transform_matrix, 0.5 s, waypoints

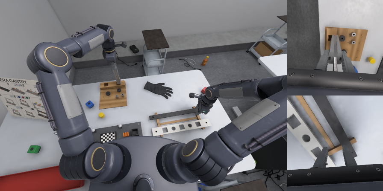R 361 -354 87, 0 0 -100, 97 -26 0, 36. L 610 194 246, 0 0 -100, -99 -13 0, 29. Base. Head 0 58. Camera 43 -1 786, 53 0 -85, 0 -100 0
right matrix: 0.256 0.967 0.002 0.361 0.967 -0.256 0.003 -0.354 0.003 0.001 -1.000 0.087; gripper: 0.036
left matrix: 0.129 -0.992 0.005 0.610 -0.992 -0.129 0.001 0.194 -0.001 -0.005 -1.000 0.246; gripper: 0.029
base: 0.000 0.000 0.000
head: 0.002 1.011

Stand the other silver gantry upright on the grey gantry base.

right matrix: 0.256 0.967 0.003 0.361 0.967 -0.256 0.000 -0.357 0.001 0.002 -1.000 0.087
left matrix: 0.005 -1.000 -0.003 0.446 -1.000 -0.005 0.000 0.074 0.000 0.003 -1.000 0.255; gripper: 0.015
head: 0.002 1.009
